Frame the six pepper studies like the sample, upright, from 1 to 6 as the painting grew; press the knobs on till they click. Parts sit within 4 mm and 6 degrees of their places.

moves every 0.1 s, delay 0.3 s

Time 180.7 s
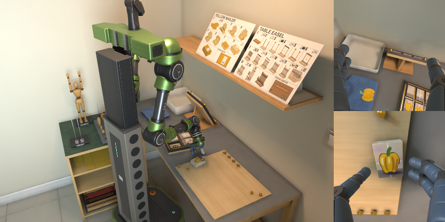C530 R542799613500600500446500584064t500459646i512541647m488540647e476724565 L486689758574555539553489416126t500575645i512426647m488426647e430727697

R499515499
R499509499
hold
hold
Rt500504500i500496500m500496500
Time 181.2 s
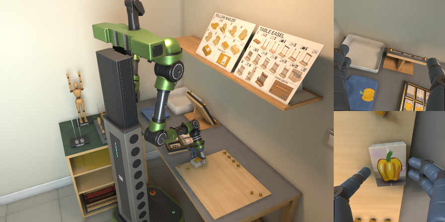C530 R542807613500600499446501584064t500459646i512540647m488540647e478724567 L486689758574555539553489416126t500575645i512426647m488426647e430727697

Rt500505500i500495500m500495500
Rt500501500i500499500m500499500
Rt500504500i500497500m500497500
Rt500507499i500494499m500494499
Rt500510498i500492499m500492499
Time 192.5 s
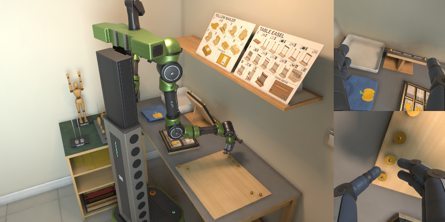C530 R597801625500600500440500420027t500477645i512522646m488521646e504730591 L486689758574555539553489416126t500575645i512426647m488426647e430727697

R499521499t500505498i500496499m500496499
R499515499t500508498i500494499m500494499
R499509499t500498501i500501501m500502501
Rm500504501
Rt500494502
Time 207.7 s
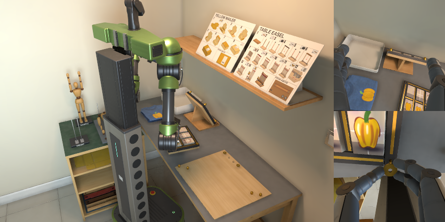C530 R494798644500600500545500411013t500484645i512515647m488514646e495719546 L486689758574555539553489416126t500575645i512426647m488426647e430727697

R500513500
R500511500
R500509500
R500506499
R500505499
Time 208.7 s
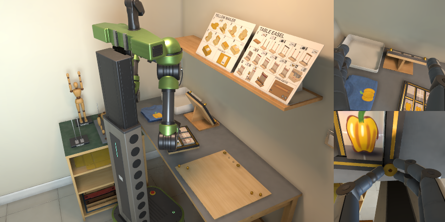C530 R495804644500600500545500411013t500484645i512515647m488514646e495720547 L486689758574555539553489416126t500575645i512426647m488426647e430727697

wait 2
Rt500506498i500494498m500495498
Rt500502499i500498499m500498499
Rt500499500i500501500m500501500
Rt500498500i500502500m500502500
Rt500497500i500503500m500504500
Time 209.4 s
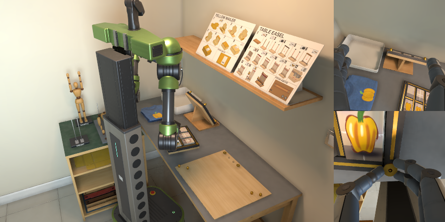C530 R495805644500600500545500411014t500484645i512515647m488514646e495720547 L486689758574555539553489416126t500575645i512426647m488426647e430727697

Rt500497500i500503500
Ri500503500m500503500
Ri500503500m500503500
R499499500
R500495500
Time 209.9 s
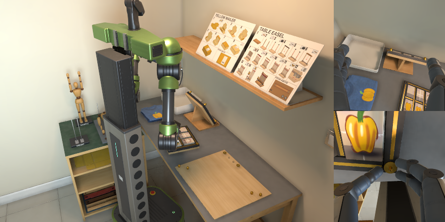C530 R495805644500600500545500411022t500479645i512519647m488518646e495720547 L486689758574555539553489416126t500575645i512426647m488426647e430727697

R500490500t500499500
R500483499m500501500
R503479499500501500500
R521480499500506500500
R543484500500513500500t500499500m500501500
R565490499500519500500
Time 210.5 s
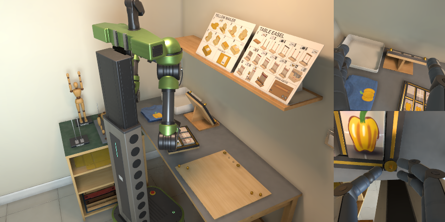C530 R495802644500600500545500411025t500479645i512521647m488520646e494719547 L486689758574555539553489416126t500575645i512426647m488426647e430727697

R579494496500522500500
R587497492500523500500
R590498487500523499500
R591499481499522499500
R590500476499522499500
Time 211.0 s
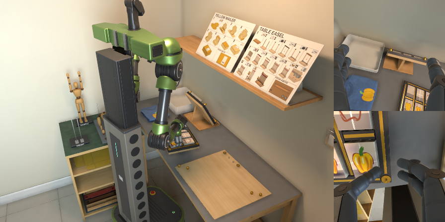C530 R514796644499600500526500404027t500478645i512521647m488521646e477721556 L486689757574555539553489416126t500575645i512426647m488426647e430727697

R588500470499522499500
R586500466499523499500
R584500462499524499500
R582501458499525499500
R580502454499526499500
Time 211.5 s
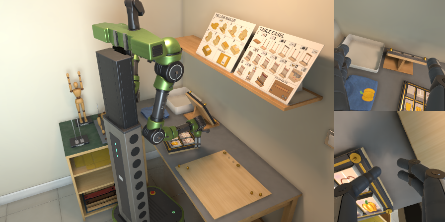C530 R549796638499600500497500400027t500477645i512521647m488521646e477726578 L486689758574555539553489416126t500575645i512426647m488426647e430727697

R578502451499527499500
R575503448500529499500
R572504448500531499500
R565505451499530499500
R556506457499528500500
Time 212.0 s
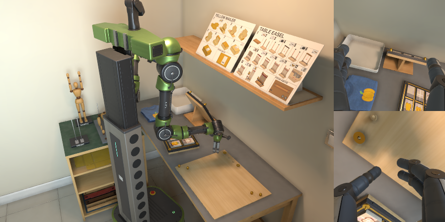C530 R581797622499600500463500407027t500477645i512521647m488521646e493730589 L486689758574555539553489416126t500575645i512426647m488426647e430727697

R544507466499523500500
R532509475499518499500
R519507485
hold
R503501497500502499500
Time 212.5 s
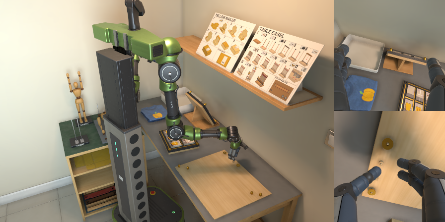C530 R603799606499600500434500425027t500477645i512521647m488521646e506730590 L486689757574555539553489416126t500575645i512426647m488426647e430727697

hold
hold
R500499500500500500500
R499501499
R500509499
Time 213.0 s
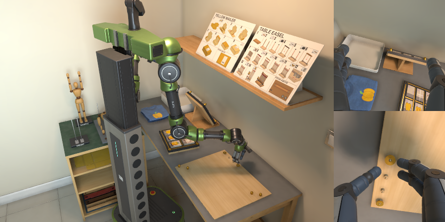C530 R608801603500600500427500432027t500477645i512521647m488521646e510729590 L486689757574555539553489416126t500575645i512426647m488426647e430727697

R499518499
R500524499
R499524499
R499521500
R499516500
hold
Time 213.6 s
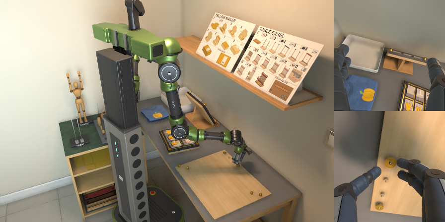C530 R608806603500600500427500432027t500477645i512521647m488521646e512729590 L486689757574555539553489416126t500575645i512426647m488426647e430727697

hold
hold
Rt500503500i500495499m500496500
Rt500504500i500494499
Rt500504500m500495500
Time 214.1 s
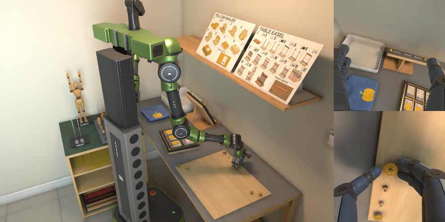C530 R608811603500600500427500432027t500477645i512521647m488521646e513729590 L486689757574555539553489416126t500575645i512426647m488426647e430727697

Rt500504500i500495500m500495500
Rt500504500i500501500m500495500
Rt500504500i500501500m500495500
Rt500501500i500498500m500499500
Rt500503498i500494498m500497498
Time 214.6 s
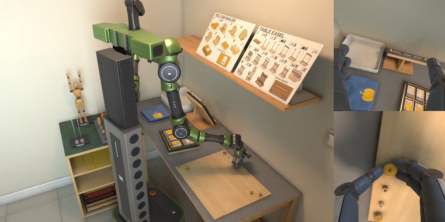C530 R608811603500600500427500432017t500482645i512516647m488516647e513729590 L486689757574555539553489416126t500575645i512426647m488426647e430727697

Rt500504498i500495499
Rt500505498m500496498
hold
Ri500496499
Rm500496499
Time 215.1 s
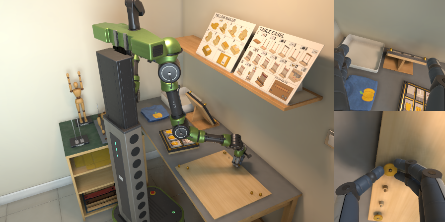C530 R608811603500600500427500432015t500483645i512515646m488515646e513729590 L486689757574555539553489416126t500575645i512426647m488426647e430727697

hold
hold
R499495499
R499490500
R494484506500498499500
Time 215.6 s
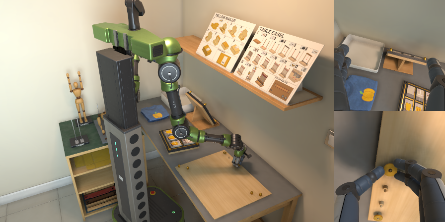C530 R608811603500600500427500432015t500483645i512515647m488515646e513729590 L486689757574555539553489416126t500575645i512426647m488426647e430727697

R488480514500496498500
R477480529499491496500
R466481543499487494500
R456484556500482493500
R450486564500478492500t500506498i500495498
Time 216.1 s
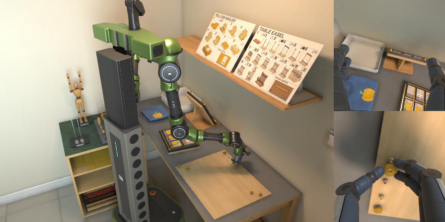C530 R606807605501600500429501430015t500483645i512515647m488515646e510729590 L486689757574555539553489416126t500575645i512426647m488426647e430727697

R447488569501475493500m500495498
R446490571501472493500t500507498i500494498m500494498
R445491571501471494500
R445492571502469495500
R446493572502468497500
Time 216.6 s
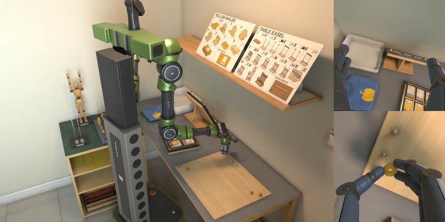C530 R589801627511599500450506414014t500484645i512515646m488514646e494730589 L486689758574555539553489416126t500575645i512426647m488426647e430727697

R446494572502467498500
R447495573501466498500
R447495573501466499500
R447495574500466500500
R447496574499466501500
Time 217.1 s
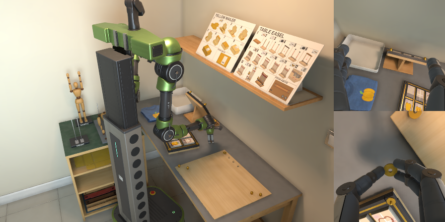C530 R565798658515599508494509401014t500484645i512515646m488514646e490729583 L486689758574555539553489416126t500575645i512426647m488426647e430727697

R448496575498466502500
R449497575497466503500
R450498575496467504500
R453499573494468504500
R458500568493471505500
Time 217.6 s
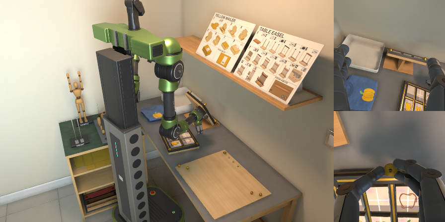C530 R547797683512599511534507406014t500484645i512515646m488514646e497730588 L486689758574555539553489416126t500575645i512426647m488426647e430727697

R466501560492476505500
R477502547492482505500
R486503535493488504500
R493502521496493503500
Rt500506498m500495499
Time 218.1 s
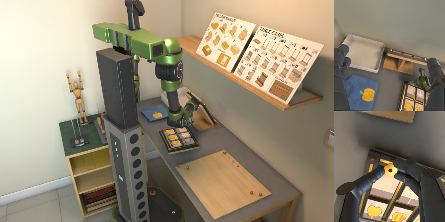C530 R529797711503600504569501427014t500484645i512515646m488514646e509725617 L486689758574555539553489416126t500575645i512426647m488426647e430727697

Rt500504499i500496499m500496499
hold
hold
Rt500505498
hold
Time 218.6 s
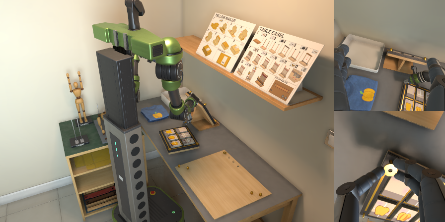C530 R527798717500600500573500432014t500483645i512515647m488515646e511722625 L486689758574555539553489416126t500575645i512426647m488426647e430727697

hold
hold
hold
R500499498
R501499498
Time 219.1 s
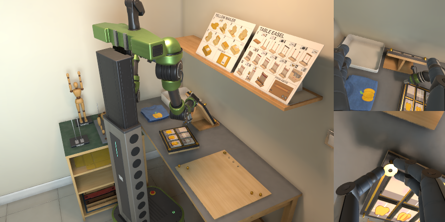C530 R527798717500600500573500432014t500484645i512515647m488515646e511722625 L486689758574555539553489416126t500575645i512426647m488426647e430727697

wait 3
R500504498
R499509498
R499513498
R499513499
R500511499
R500509499
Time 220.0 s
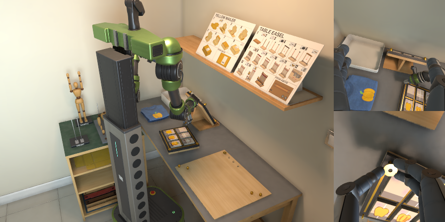C530 R527800717500600500573500431014t500484645i512515647m488515646e512722626 L486689758574555539553489416126t500575645i512426647m488426647e430727697

R500506499500500500500
R500505499
R500503499
R500503499
hold
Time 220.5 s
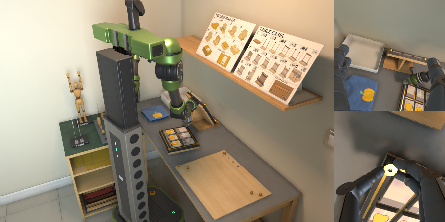C530 R527804717500600500573500432014t500484645i512515647m488515646e512721627 L486689758574555539553489416126t500575645i512426647m488426647e430727697

hold
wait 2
Rt500502499i500498499m500498499
Rt500501500i500499500m500499500
Rt500499500i500502500m500501500
Rt500497500i500503500m500503500
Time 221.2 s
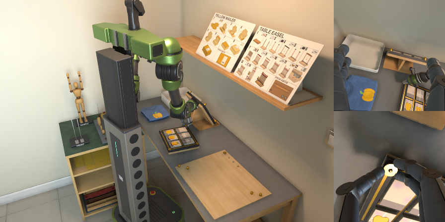C530 R527805717500600500573500432014t500484645i512515647m488515646e512721627 L486689758574555539553489416126t500575645i512426647m488426647e430727697

Rt500496500i500504500m500504500
hold
Rt500499500m500503500
hold
R500497498
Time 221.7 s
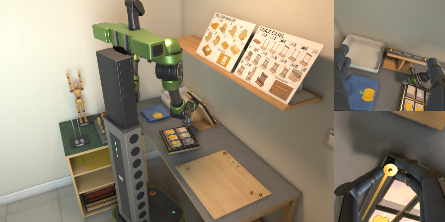C530 R527805717500600500573500432021t500480645i512519647m488517646e512721627 L486689758574555539553489416126t500575645i512426647m488426647e430727697

R500493498
R500486498i500501500m500501500
R499480499t500499500
R504478489503504500500
R511482472509511498500
R522488451515519497500t500498501i500501500m500501500
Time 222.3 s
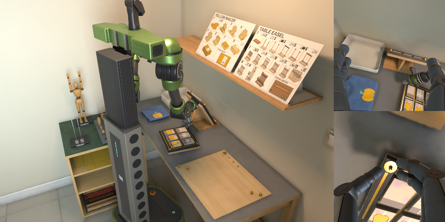C530 R527804716500600500573500431023t500480645i512520647m488520646e512721627 L486689758574555539553489416126t500575645i512426647m488426647e430727697

R533492437519525496500
R542494429520528495500t500499500
R548496427519530495500
R551498428516531495500
R553499430512532496500
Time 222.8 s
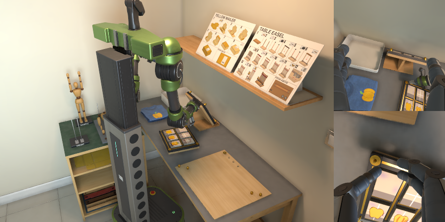C530 R534797704504599514559510419027t500477646i512521647m488521647e504729601 L486689758574555539552489416126t500575645i512426647m488426647e430727697

R554500431507532498500
R555501431503532500500
R556502432498531503500
R556502432495531506500
R556503433491531510500
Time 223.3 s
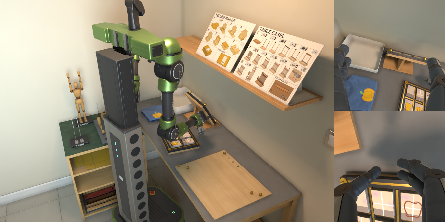C530 R553796680516595528527523406027t500478645i512521647m488521647e494730584 L486689758574555539553489416126t500575645i512426647m488426647e430727697

R556504435489531513500
R553505439489529515500
R548506445489526515500
R540507454491521513500
R530508465493516511500
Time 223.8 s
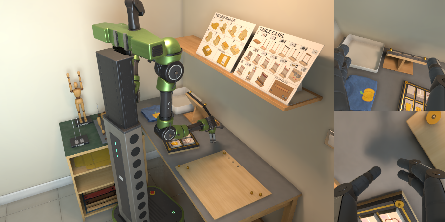C530 R577798652515598513481516403027t500478645i512521647m488521647e493730587 L486689758574555539553489416126t500575645i512426647m488426647e430727697

R520507476495511507500
R511504486
R505501493498503502500
hold
hold
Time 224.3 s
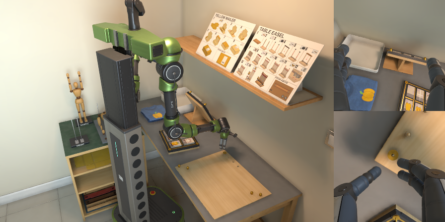C530 R591801637501600501457501410027t500478645i512521647m488521647e503730592 L486689758574555539553489416126t500575645i512426647m488426647e430727697

hold
hold
hold
hold
R499500500
hold
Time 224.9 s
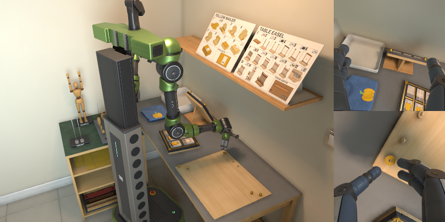C530 R592801636500600500455500411027t500478645i512521647m488521647e504730592 L486689758574555539553489416126t500575645i512426647m488426647e430727697

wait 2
R499509500
R499518499500500499500
R500524499
R500525499
R500521499
R499516499
R499509499
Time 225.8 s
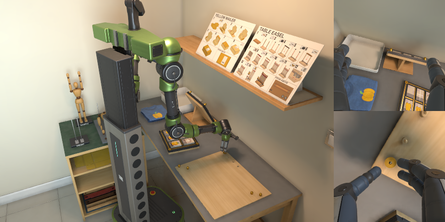C530 R591805637500600500455500411027t500478645i512521647m488521647e504730592 L486689758574555539553489416126t500575645i512426647m488426647e430727697

hold
hold
Rt500504500i500495500m500496500
R500500500i500494500m500495500
Rt500504500m500495500
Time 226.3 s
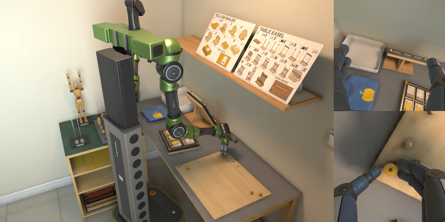C530 R591811636500600500455500411027t500478645i512521647m488521647e506730593 L486689758574555539553489416126t500575645i512426647m488426647e430727697

Rt500504500i500494500m500495500
Rt500504500i500494500m500495500
Rt500501500i500498499m500499500
Rt500503498i500496498m500497498
Rt500507497i500494497m500494497
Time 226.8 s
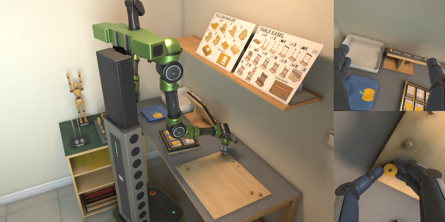C530 R591811637500600500455500411017t500482646i512515648m488516647e506730593 L486689758574555539553489416126t500575645i512426647m488426647e430727697

Rt500508497m500493497
Ri500493498
hold
hold
R499494499
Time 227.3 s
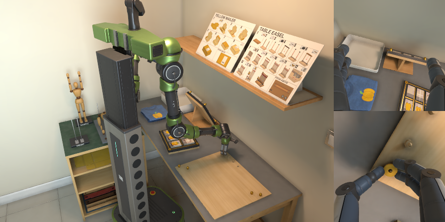C530 R591811637500600500455500411014t500484645i512514647m488515646e506730593 L486689758574555539553489416126t500575645i512426647m488426647e430727697

R498489500
R495480502500497500500
R488474506500492500500
R476472513500483500500
R464472520500475501500
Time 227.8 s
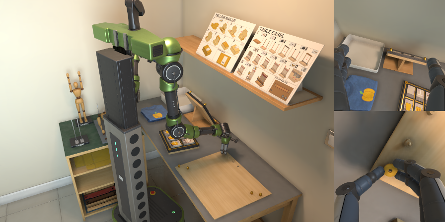C530 R591809637501600500455500410014t500484645i512514647m488515646e505730592 L486689758574555539553489416126t500575645i512426647m488426647e430727697

R453475527500466501500
R445479531500461501500
R441483534500457500500
R439487534500456500500
R439489535501456501500
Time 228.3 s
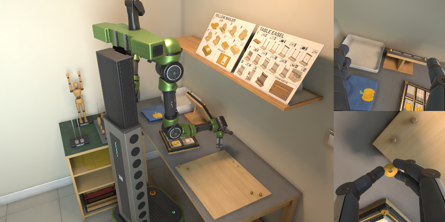C530 R580799643500600499482500402014t500484645i512514647m488515646e500730591 L486689758574555539553489416126t500575645i512426647m488426647e430727697

R438491535501456501500
R439492536501455501500
R438494536500455501500
R438495536500455501500
R438496535500456501500
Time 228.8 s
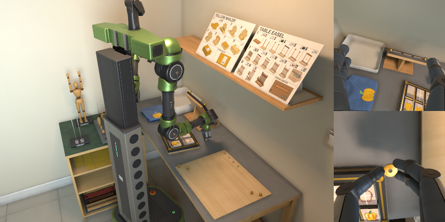C530 R554794658501600500544499410014t500484645i512514647m488515646e495730587 L486689758574555539553489416126t500575645i512426647m488426647e430727697

R438496535500456501500
R439497535500456501500
R438498536500455502500
R438499536500455502500
R438500536500455502500
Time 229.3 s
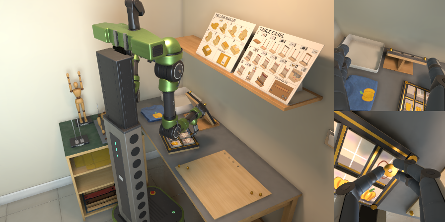C530 R530793671501600499587498451014t500484645i512514647m488515646e499730590 L486689758574555539553489416126t500575645i512426647m488426647e430727697

R438501536500455501500
R438502536500456501500
R438503536500456501500
R439504535500457501500
R441505534500458501500
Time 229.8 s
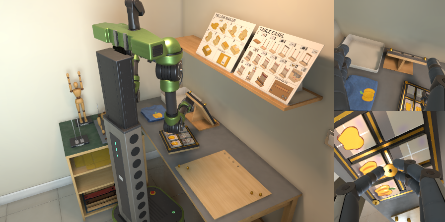C530 R506793685501600499600499509014t500484645i512514647m488515646e502729603 L486689758574555539553489416126t500575645i512426647m488426647e430727697

R447506530501462501500
R454507525500466501500
R464509519500474501500
R474510513500481501500
R484507507500489501500
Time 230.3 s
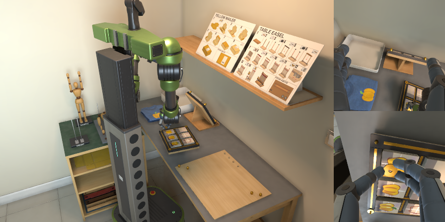C530 R484795698501600500580500560014t500484645i512514647m488515646e498724623 L486689758574555539553489416126t500575645i512426647m488426647e430727697

R492504503
hold
R499500499501499500500
hold
hold
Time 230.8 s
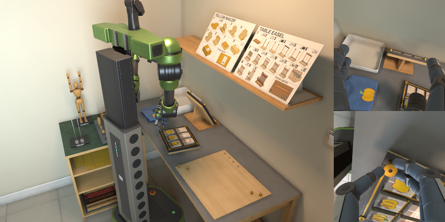C530 R477798701500600499569501572014t500484645i512514647m488515646e496721631 L486689758574555539553489416126t500575645i512426647m488426647e430727697

hold
R500505499
R501510499t500506498i500493497
R501513499
R501513499
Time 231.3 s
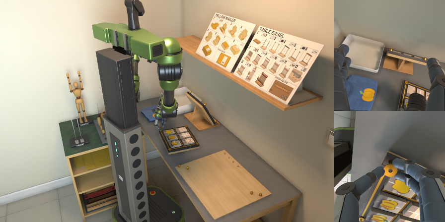C530 R477798701500600500569500573014t500484645i512514647m488515646e496721631 L486689758574555539553489416126t500575645i512426647m488426647e430727697

R500511499
R500509499
R499506499
R500505498
R500503499
